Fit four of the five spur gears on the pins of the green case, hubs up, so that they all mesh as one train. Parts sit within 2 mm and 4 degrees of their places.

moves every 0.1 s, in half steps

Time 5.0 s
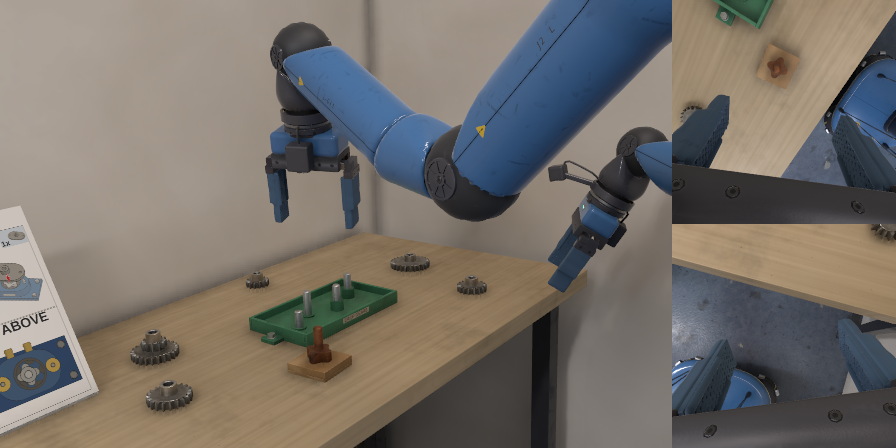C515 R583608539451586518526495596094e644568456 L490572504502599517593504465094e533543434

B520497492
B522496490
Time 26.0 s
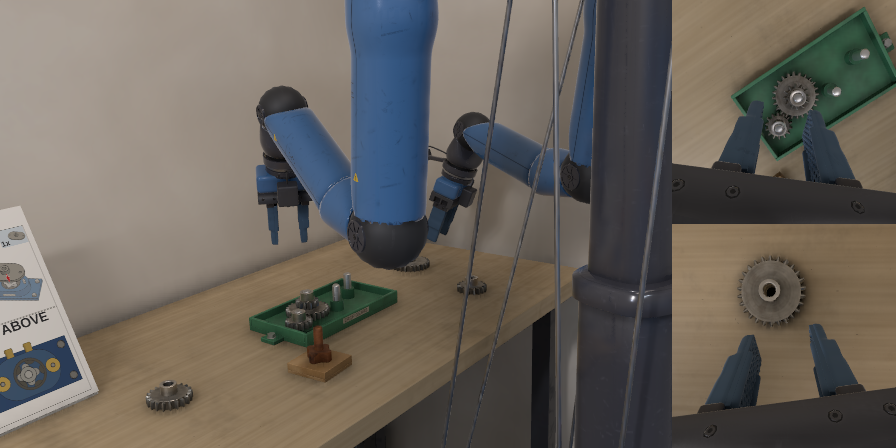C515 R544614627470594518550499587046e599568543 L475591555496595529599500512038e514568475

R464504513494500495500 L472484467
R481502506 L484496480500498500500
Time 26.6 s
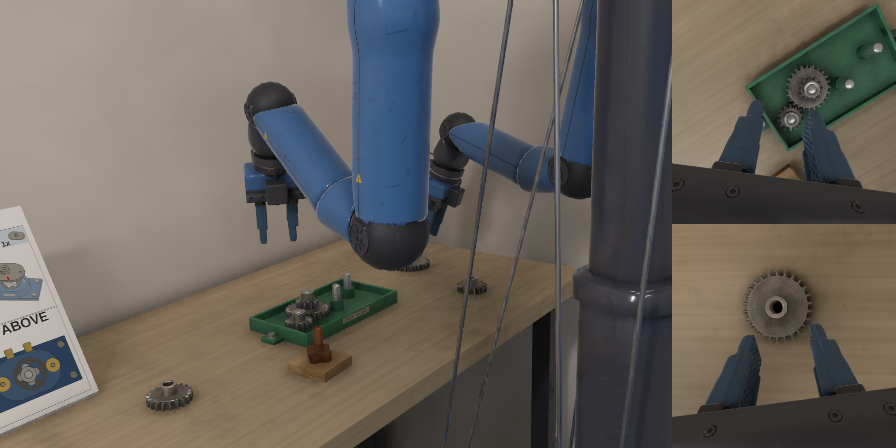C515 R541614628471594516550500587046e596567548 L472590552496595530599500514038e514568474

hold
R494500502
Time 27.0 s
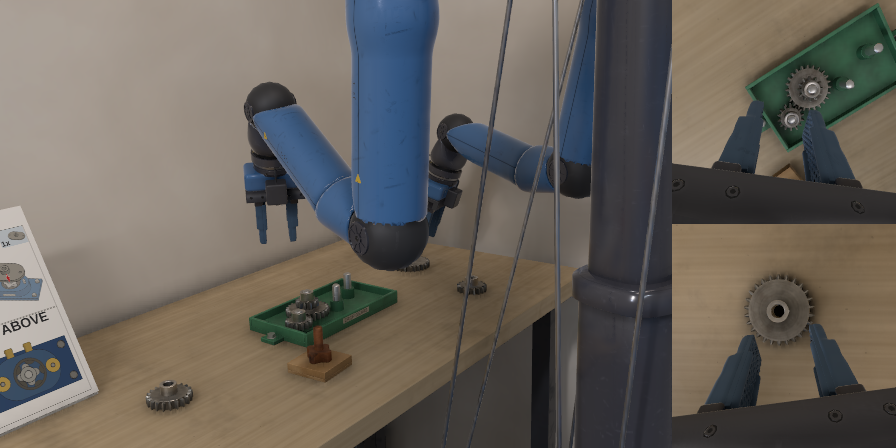C515 R539615628471594516550500587046e595566549 L472590552496595530599500514038e514568474

R472514512
R467522514
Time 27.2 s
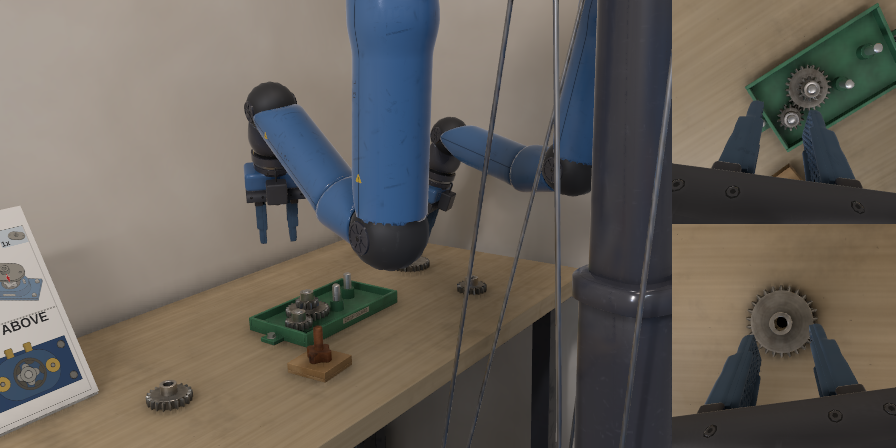C515 R536617630471594516550500587046e594566551 L472590552496595530599500514038e514568474

R465530514
R476534509
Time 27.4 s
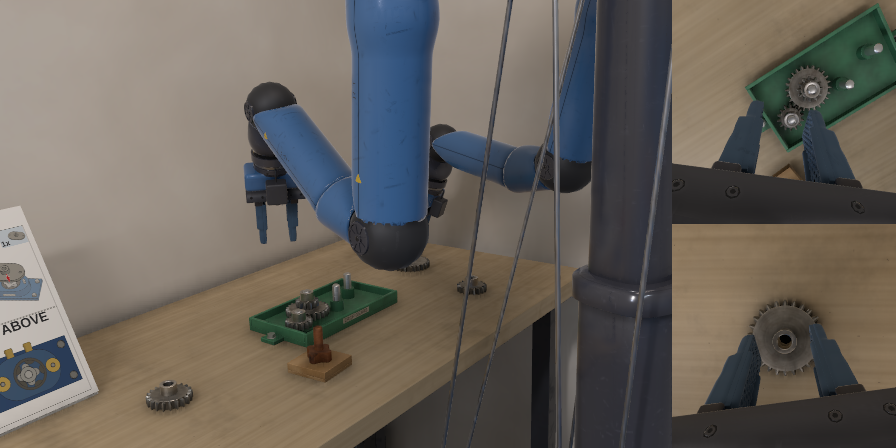C515 R532621632471594516550500587046e592565554 L472590552496595529599500514038e514568474

R490532503
R500524500
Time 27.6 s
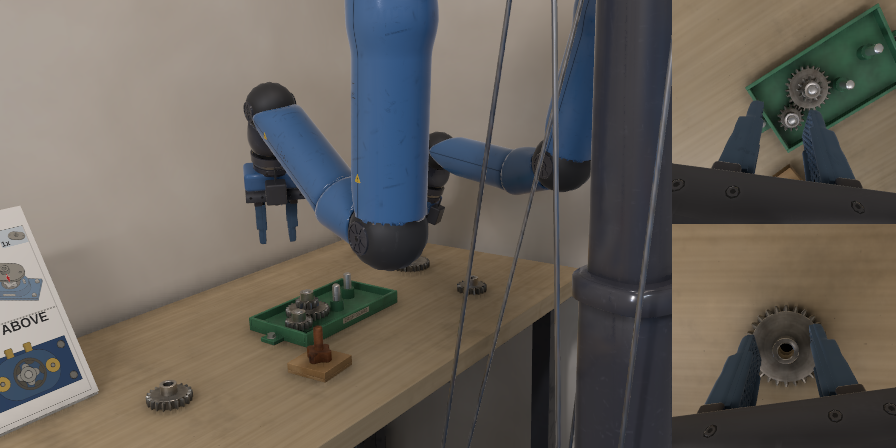C515 R531624632472594516550500587046e591565554 L472590552496595529599500514038e514568474

R502514499500500500460
R502508499500500500460
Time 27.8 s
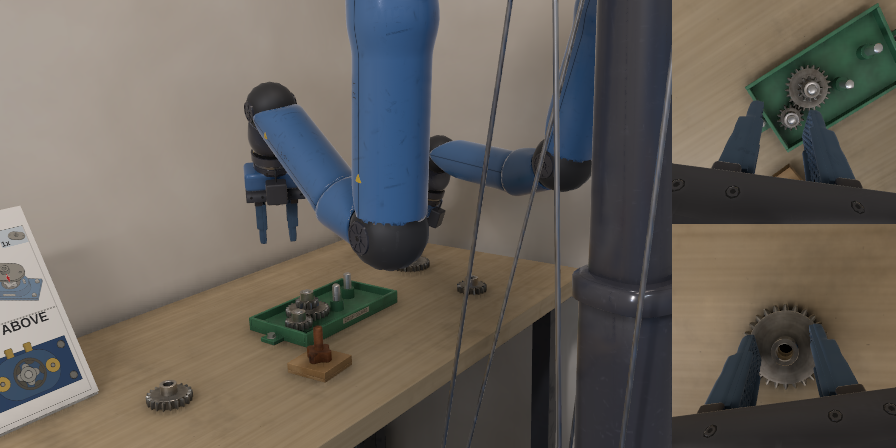C515 R532626632472595516550500587046e591565555 L472590552496595530599500514038e514568474

R500504500500500500460
hold
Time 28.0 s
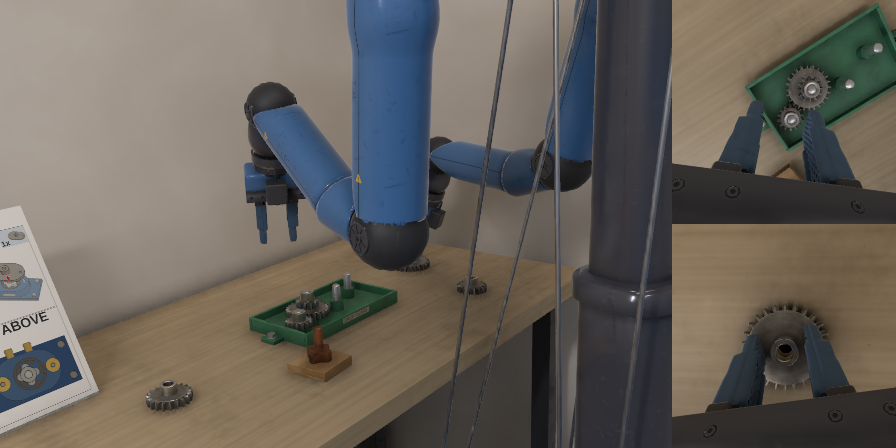C515 R532626632472595516550500587031e591565555 L472590552496595530599500514038e514568474

R498500501500500500462
R500498500
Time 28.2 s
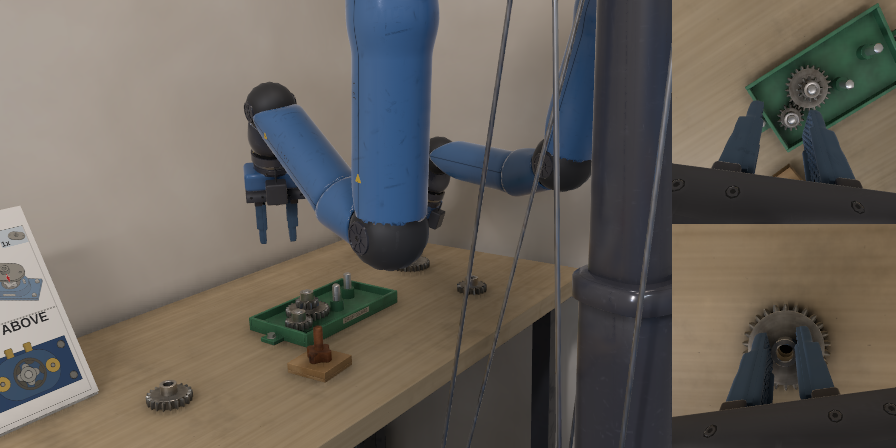C515 R532626632472595516550500587024e591564555 L472590552496595529599500514038e514568474

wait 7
R500496500
hold
hold
R499484498500498500500
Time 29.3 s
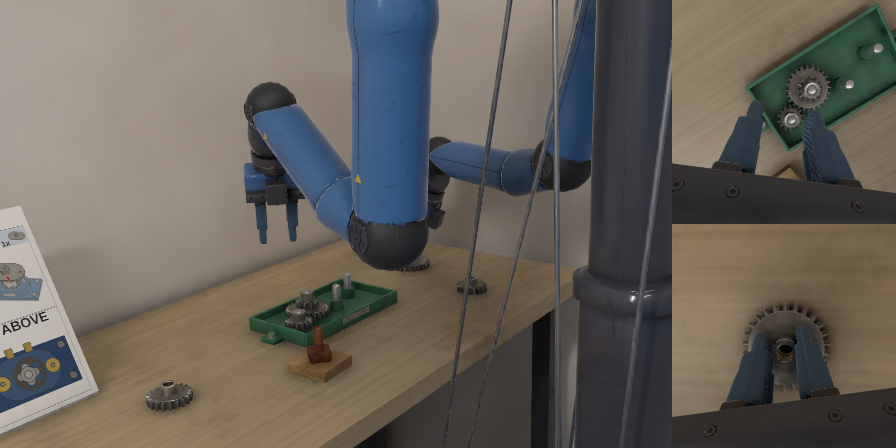C515 R531626632472595516550500587024e591565555 L472590552496595529599500514038e514568474

R498470494500496500500
R491450482500490500500
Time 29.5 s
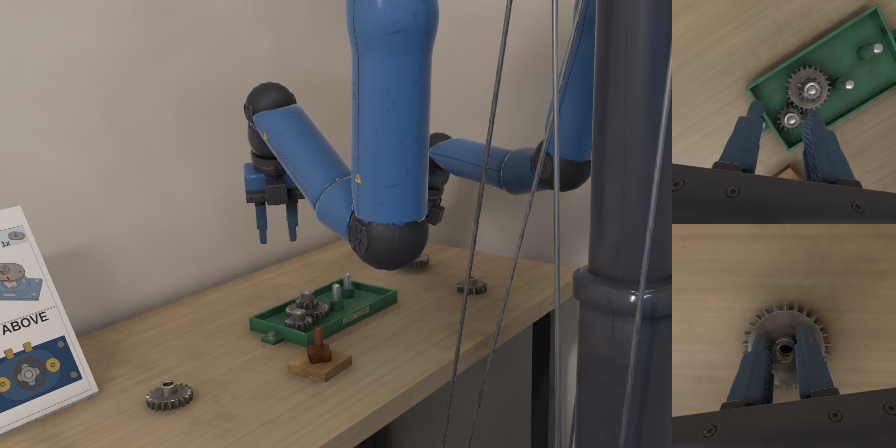C515 R531623631471595516548500587024e591565554 L472590552496595529599500514038e514568474

R482434466500486500500
R467436443500482500500
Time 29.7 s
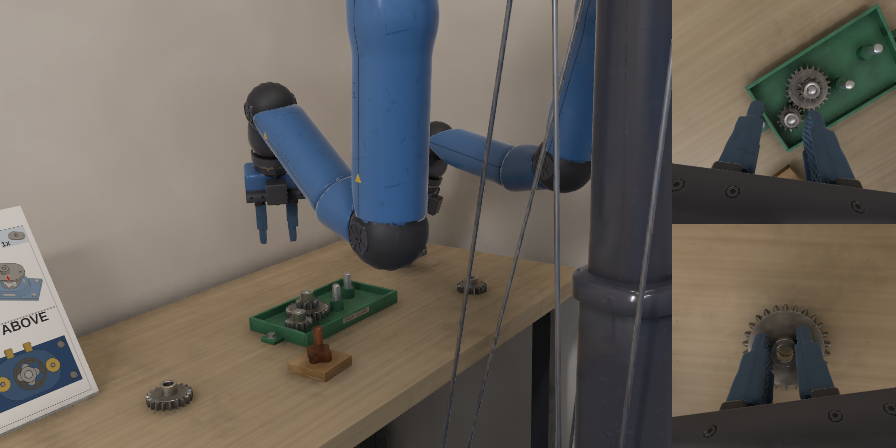C515 R529616628471595514544500590024e591565553 L472590552496595529599500514038e514568474

R455448424500480500500
R448464413501480502500
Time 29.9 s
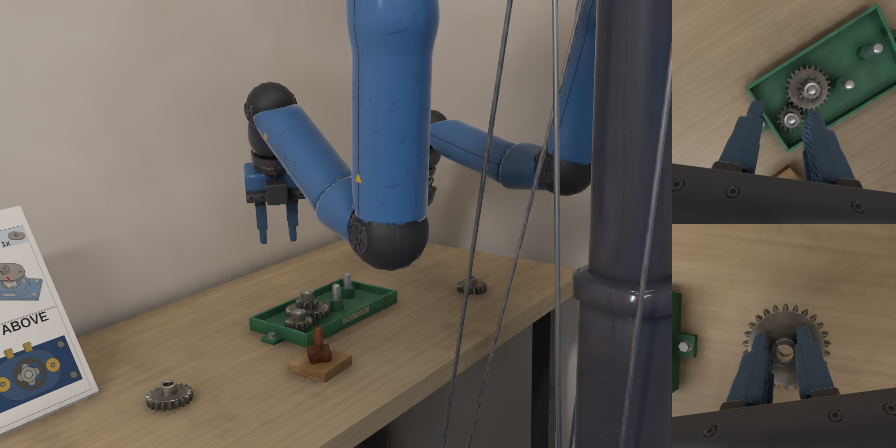C515 R524611620470595512537500593024e591566550 L472590552496595529599500514038e514568474

R446476407501480502500
R445484405500480500500
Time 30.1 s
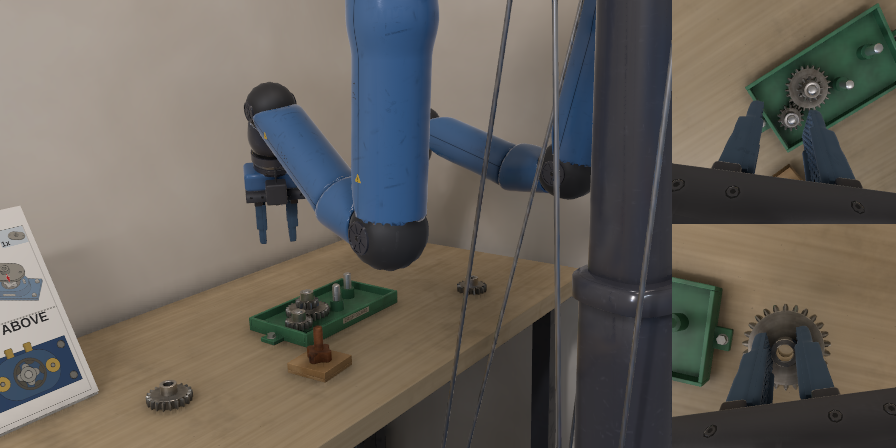C515 R520609612469594510531500595024e591566547 L472590552496595529599500514038e514568474

R447490405500478500500
R445494405500478500500
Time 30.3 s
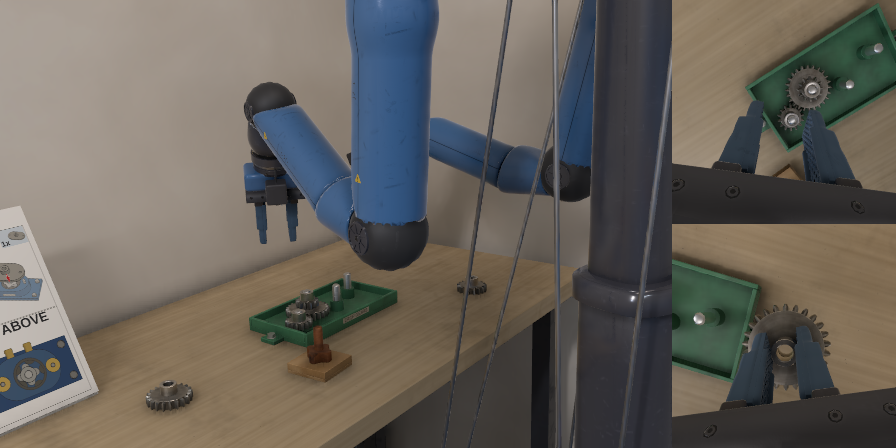C515 R512607599468595508522499598024e591567544 L472590552496595529599500514038e514568474

R445496405498480501500
R445498405498480501500
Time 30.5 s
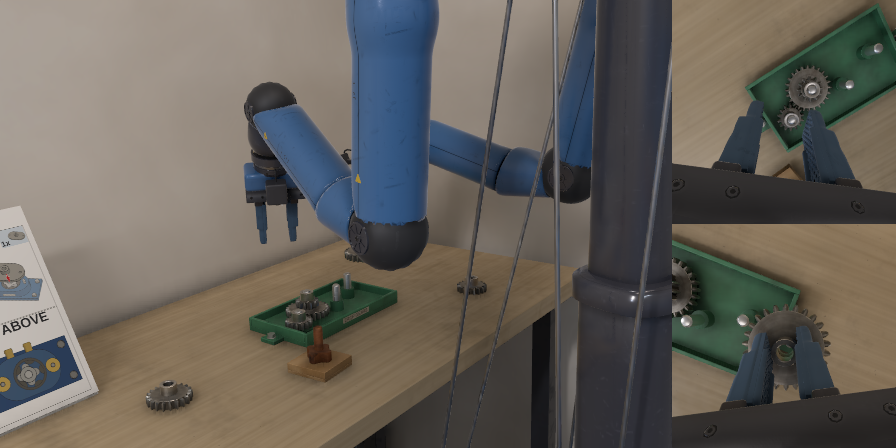C515 R508607591468595506516500599024e590567542 L472590552496595529599500514038e514568474

R448498407500480500500
R453498416500482500500
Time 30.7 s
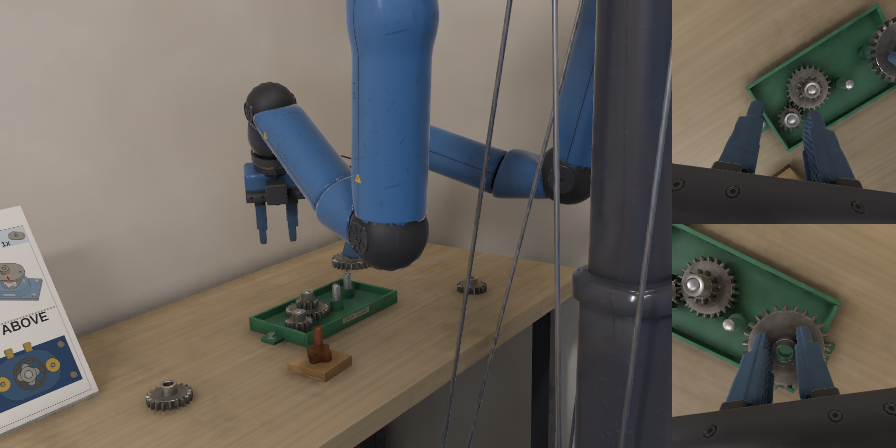C515 R500607578468595502506500600024e589567541 L472590552496595529599500514038e514568474

R458496429499484502500
R470496448499488502500
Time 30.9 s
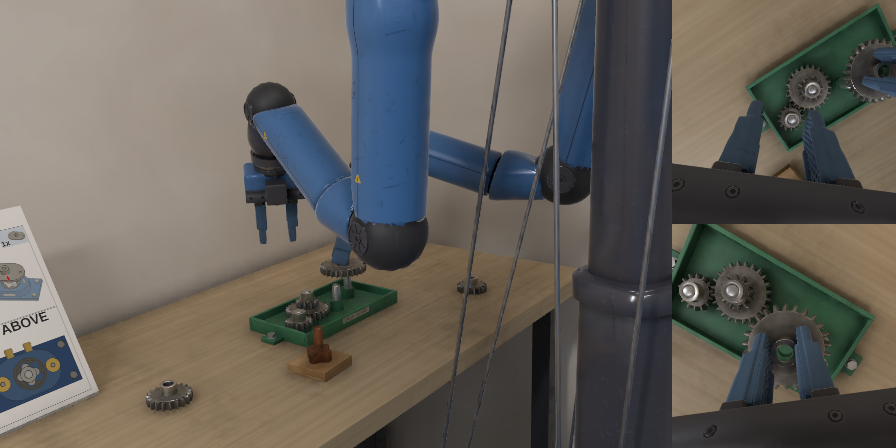C515 R495608570467595500500500600024e587566540 L472590552496595529599500514038e514568474

R482496468500492500500
hold
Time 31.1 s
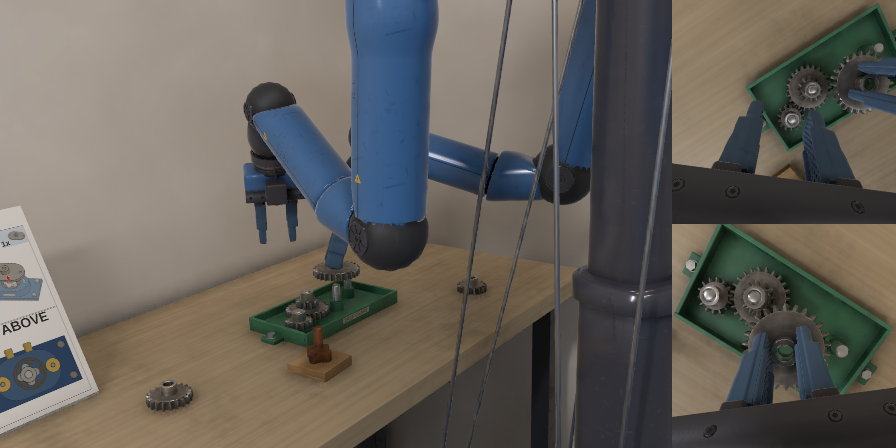C515 R493608566467595499497500600024e586566539 L472590552496595529599500514038e514568474

R499496498
R502498499
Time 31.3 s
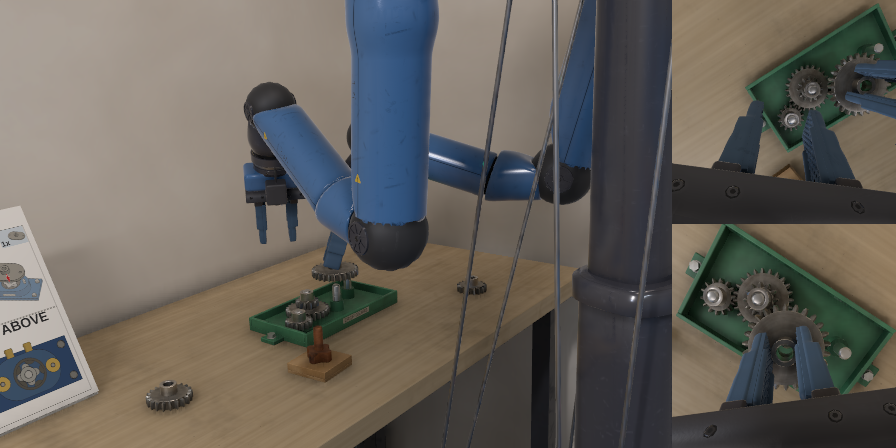C515 R493607566467595499497500600024e586566539 L472590552496595529599500514038e514568474

hold
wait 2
R500498500
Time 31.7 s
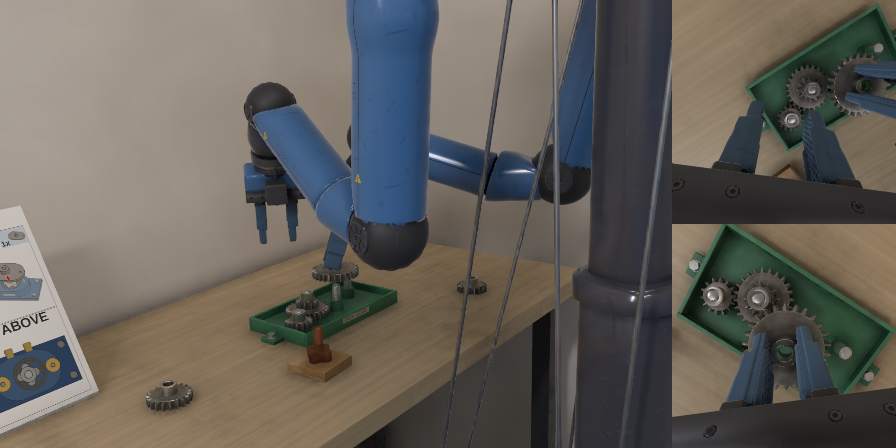C515 R493608566467595499497500600024e586566539 L472590552496595529599500514038e514568474

R500502500
R502506499
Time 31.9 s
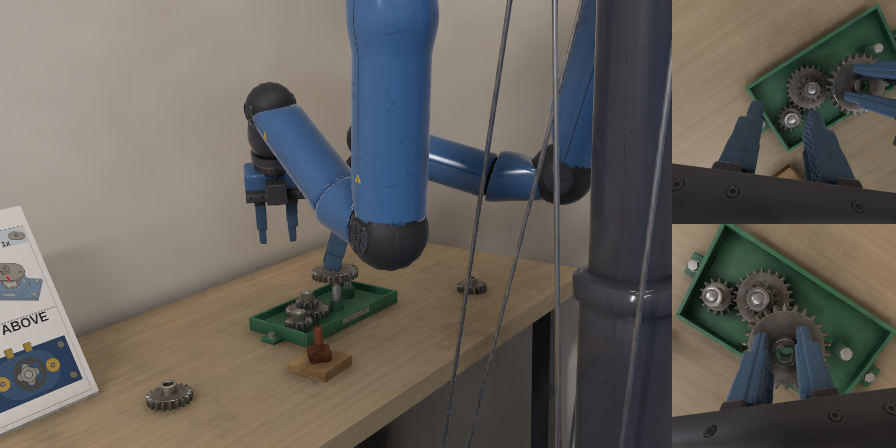C515 R493608566468595499497500600024e586566539 L472590552496595529599500514038e514568474

R502508499
R502512499
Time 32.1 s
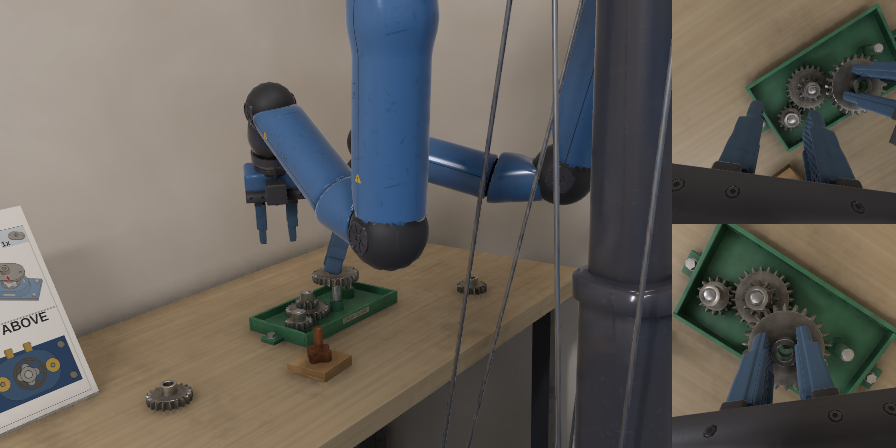C515 R493610566467595499497500600024e586566539 L472590552496595529599500514038e514568474

R502518499
R502522499
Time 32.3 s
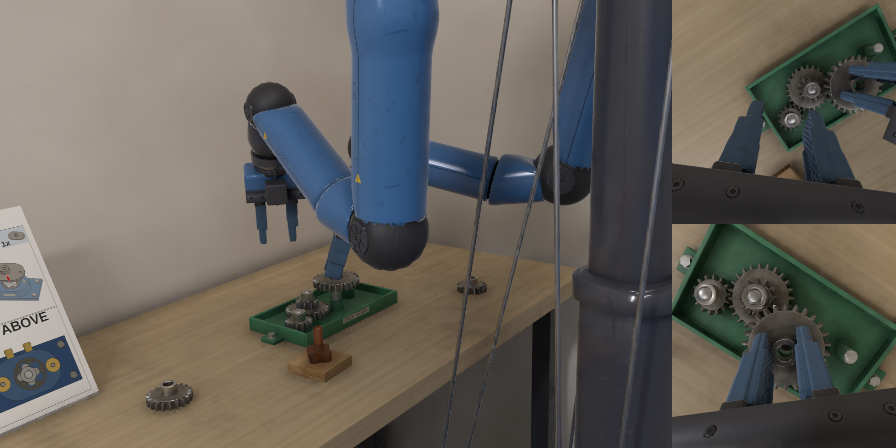C515 R493613566467595499497500600024e587566539 L472590552496595529599500514038e514568474

R500522500
R502522499
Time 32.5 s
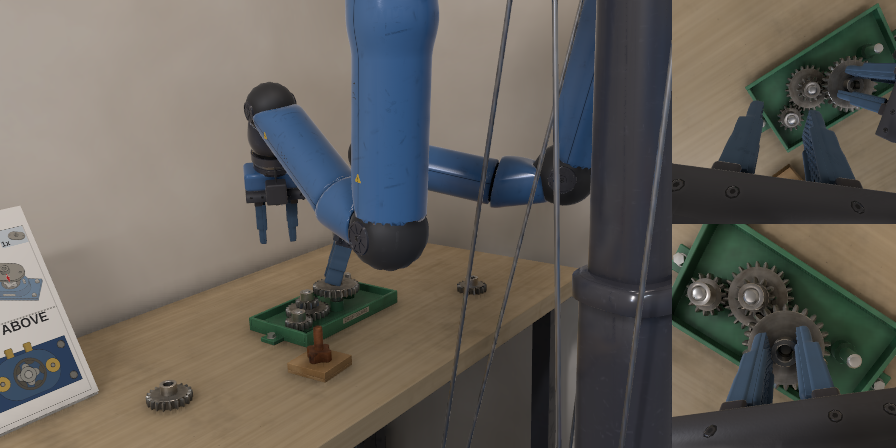C515 R493616566467595499497500600024e587566539 L472590552496595529599500514038e514568474

R502520499
R502516499
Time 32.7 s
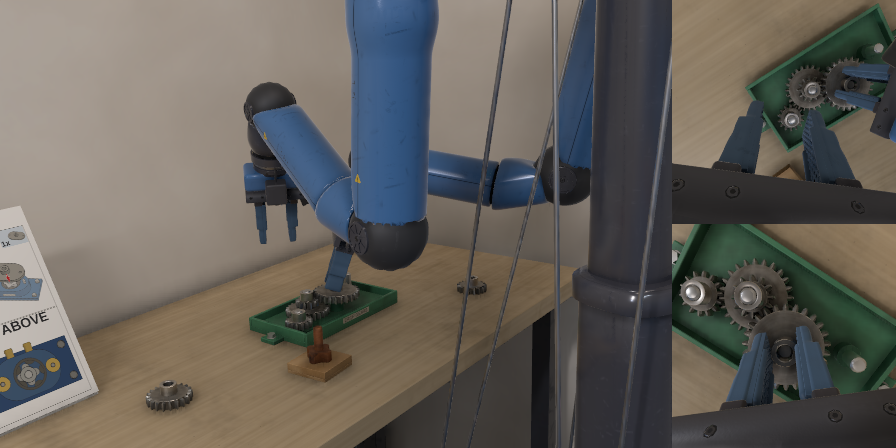C515 R493618566467594499497500600024e587566539 L472590552496595529599500514038e514568474

R502508499
R502502499
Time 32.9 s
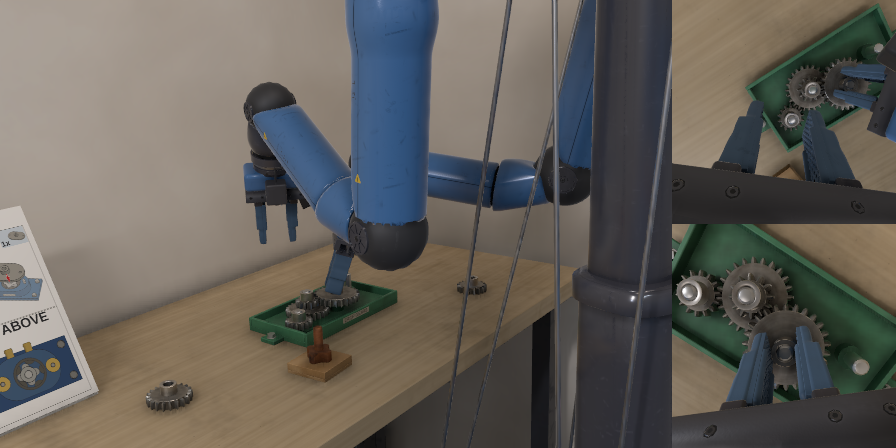C515 R493619566467594499497500600024e587567539 L472590552496595529599500514038e514568474

hold
hold
R502500499500498500514
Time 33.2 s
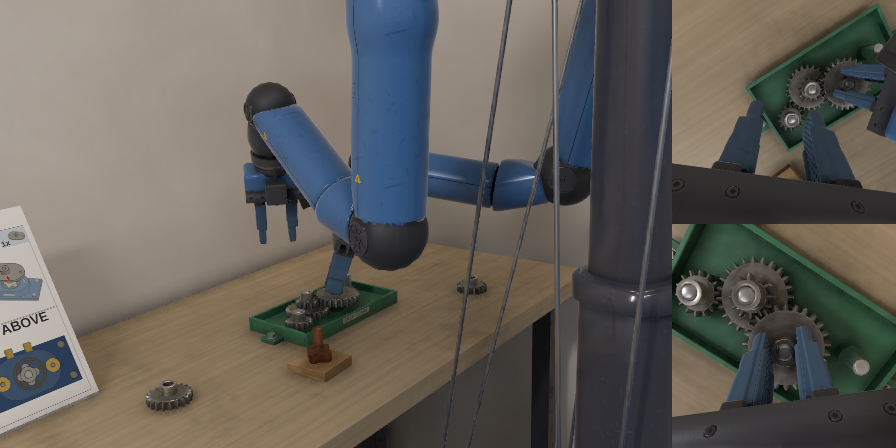C515 R493619566467595499496500600024e587566539 L472590552496595529599500514038e514568474

hold
R502500499500500500500
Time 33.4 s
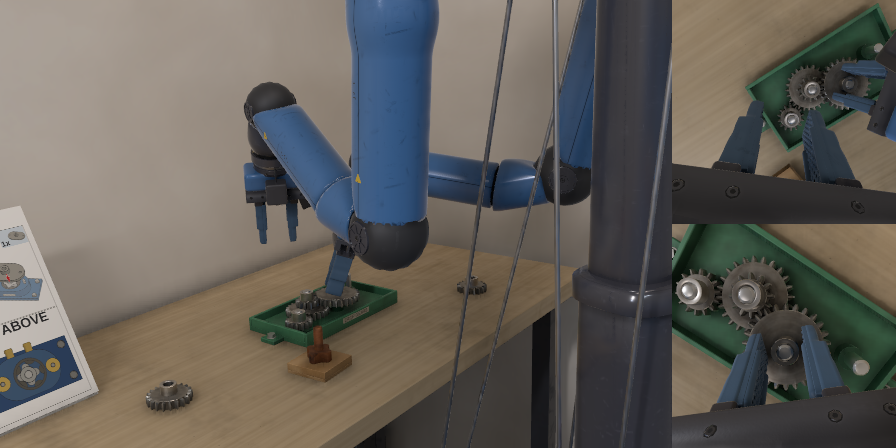C515 R493619566467595499496500600038e587566539 L472590552496595530599500514038e514568474

hold
R500494500
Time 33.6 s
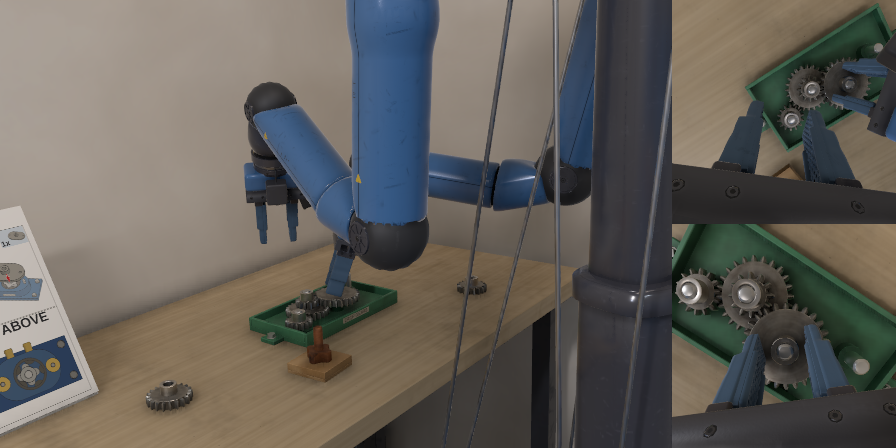C515 R493619566467594499496500600038e587567539 L472590552496595530599500514038e514568474

R500482500500502500500
R514478504
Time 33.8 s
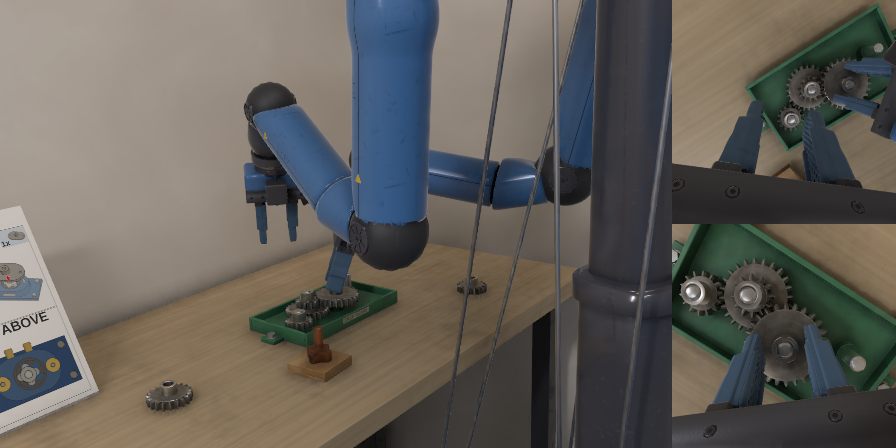C515 R493617566467594499497500600038e587567539 L472590552496595529599500514038e514568474

R541480513499504498500
R567484524499506498508
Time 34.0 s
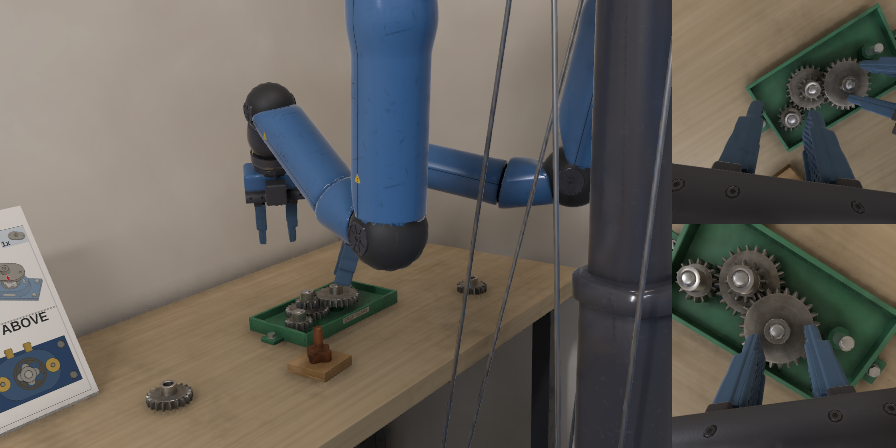C515 R499615568468595499499500600038e590567538 L472591552496595530599500514038e514568474

R586490531499506498500
R595498535499506498500
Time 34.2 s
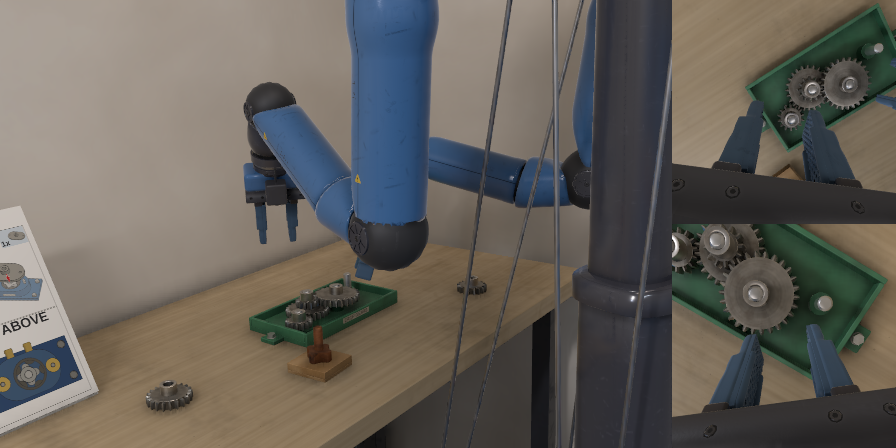C515 R509614572468595500501500600046e597568536 L472590552496595530599500514038e514568474

R598500536501506498500
R597500534501508498500
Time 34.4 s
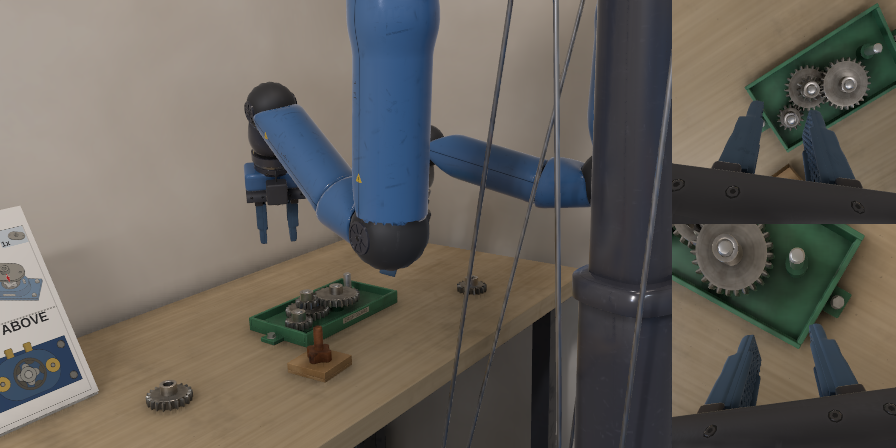C515 R520614576469595501504500600046e603568533 L472590552496595530599500514038e514568474

R595500533499508498500
R594500535499506496500
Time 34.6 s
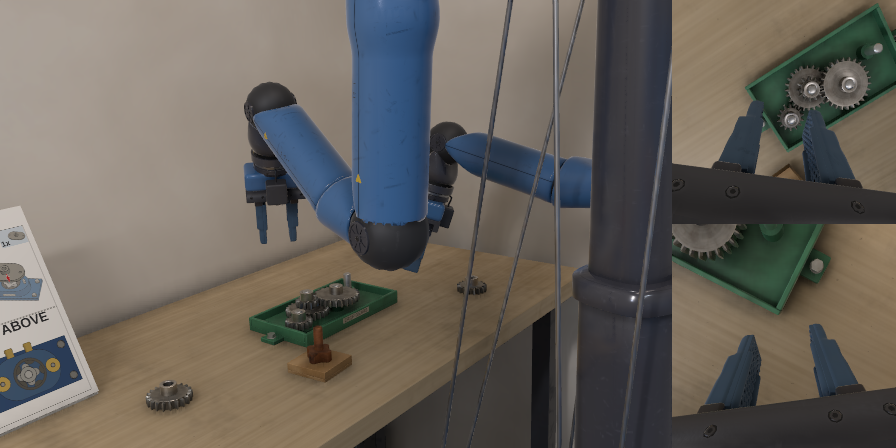C515 R531614580469595501506501600046e609568529 L472590552496595530599500514038e514568474

R595502535501506496500
R591502532501506498500
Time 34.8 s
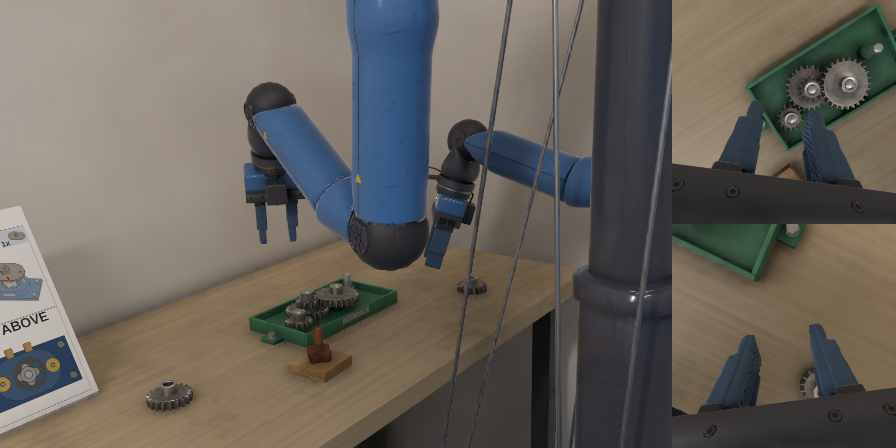C515 R542614583470595502509501600046e612568525 L472590552496595530599500514038e514568474

R582502530501506498500
R563500523501506498500
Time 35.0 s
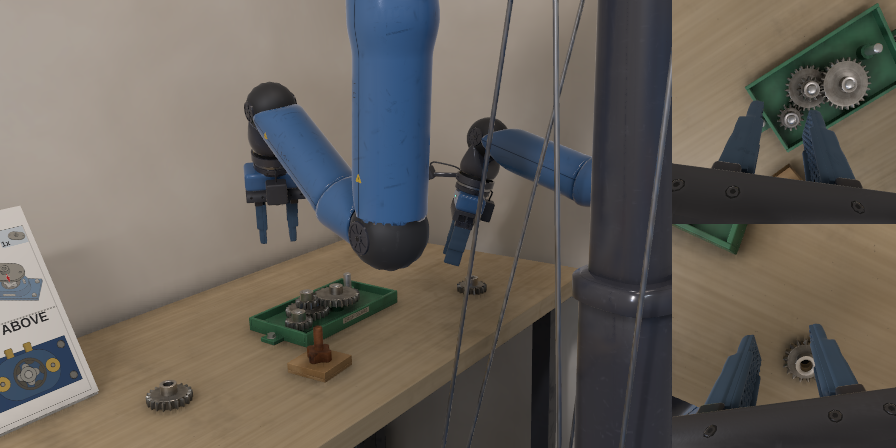C515 R550614587471596503511500599046e613567521 L472590552496595530599500514038e514568474

R539502514
R519502509
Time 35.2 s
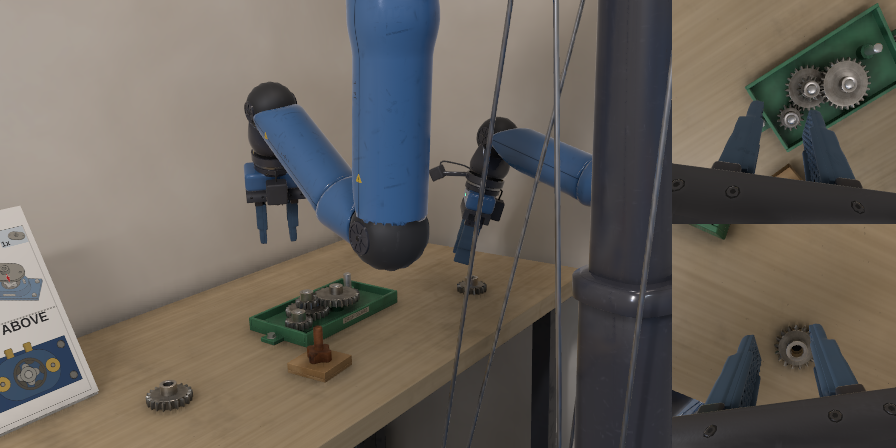C515 R553614587471596503512500599046e613567519 L472590552496595530599500514038e514568474

R507500504
hold
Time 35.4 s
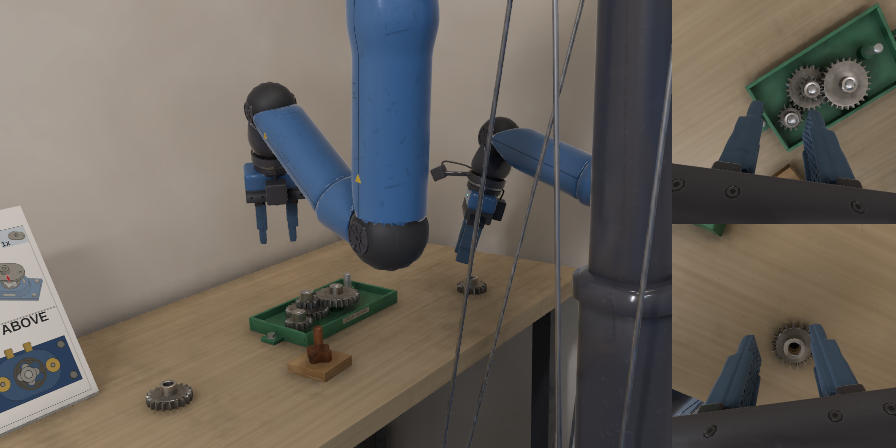C515 R554614588471596503512500599046e613567519 L472590552496595530599500514038e514568474

hold
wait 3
R501500502
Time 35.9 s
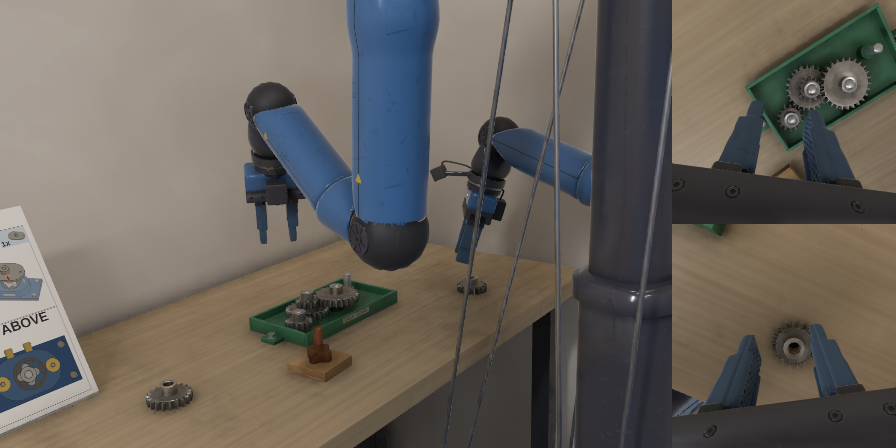C515 R554614588471596504512500599046e613567519 L472590552496595530599500514038e514568474

hold
hold
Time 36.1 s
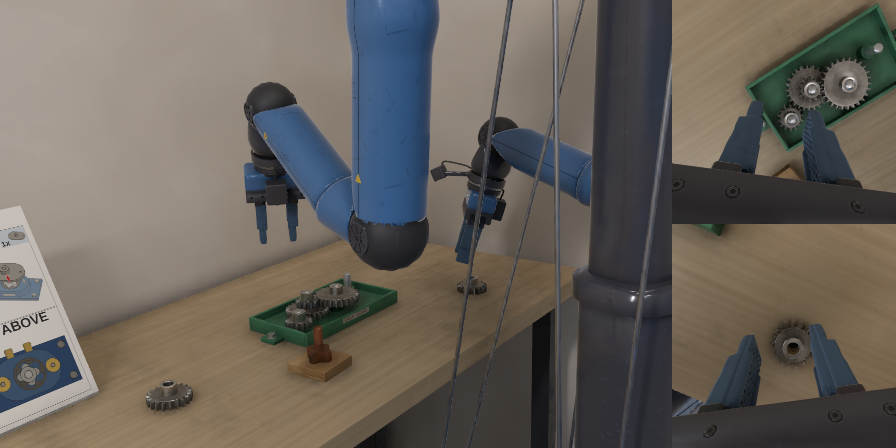C515 R554614588471596504512500599046e613567519 L472590552496595529599500514038e514568474

R500500500
hold
R500502500
R504508501
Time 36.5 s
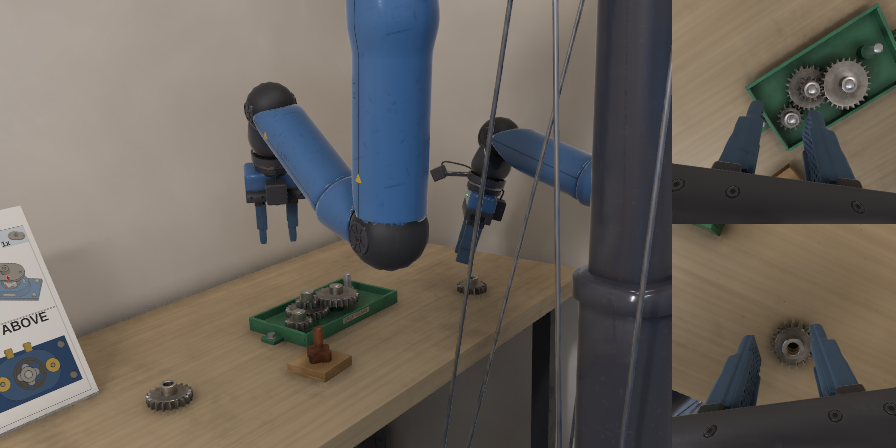C515 R554615588471596504512500599046e613567519 L472590552496595530599500514038e514568474

R509518504
R512528505
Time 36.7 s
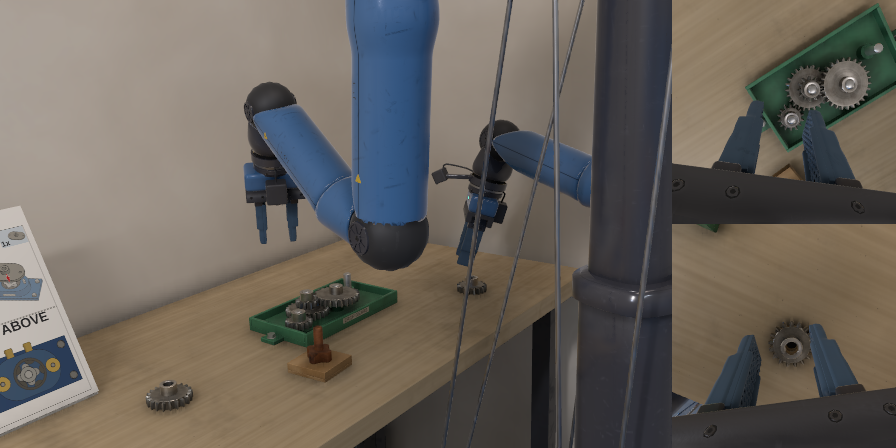C515 R555616588471596504512500599046e613567518 L472590552496595530599500514038e514568474

R511536503499502498500
R507538502
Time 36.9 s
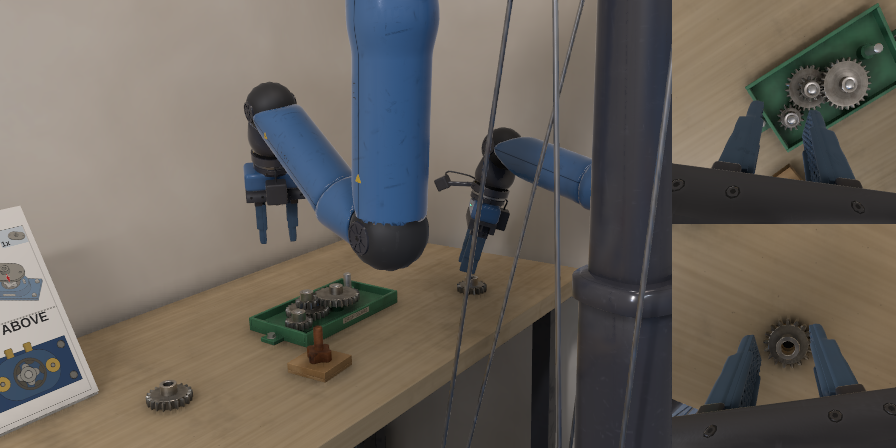C515 R556620589472596503513500599046e613567518 L472590552496595530599500514038e514568474

R502534501500500500500
R502522499
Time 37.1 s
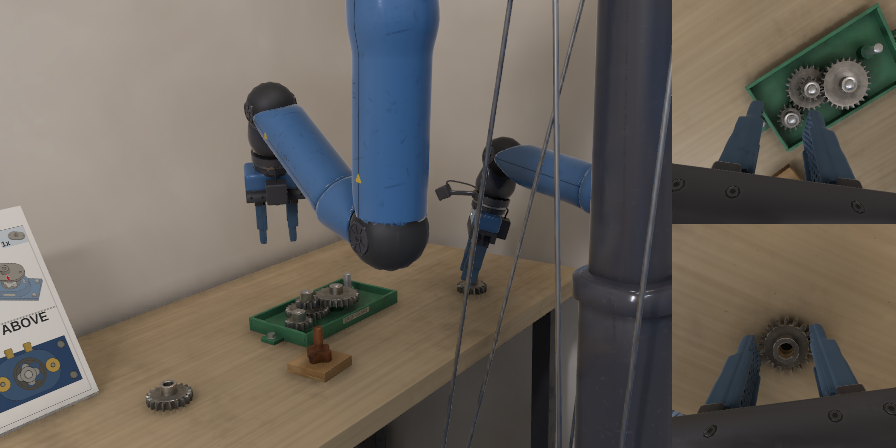C515 R557625589472596503512500599046e613567518 L472590552496595529599500514038e514568474

R500512500500500500460
R500506500500500500460
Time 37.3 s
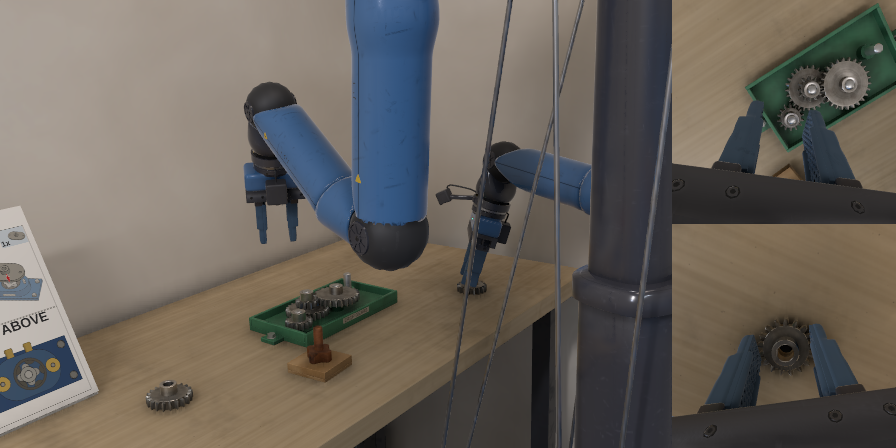C515 R557626589472596503512500599046e613567518 L472590552496595529599500514038e514568474

R500502500500500500460
hold
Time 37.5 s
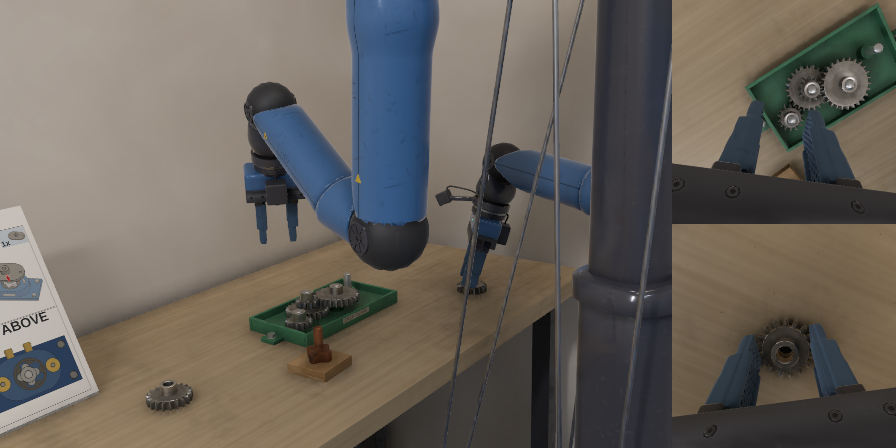C515 R557626589472596503512500599046e613567518 L472590552496595530599500514038e514568474

hold
R500500500500500500467
